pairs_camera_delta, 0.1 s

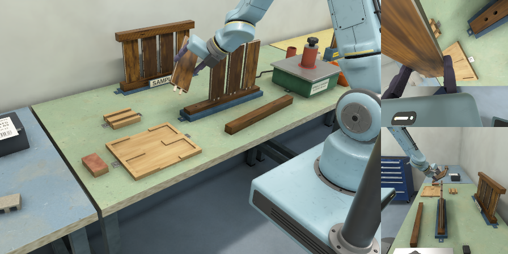R 14 -177 1025, -63 50 59, 78 43 46, 62. Base. Camera 592, 2 -84 -53

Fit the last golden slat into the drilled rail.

position x=+13 y=-8 z=+21 rotation rx=+9.2 ry=-2.4 rz=-2.4 grip=-9
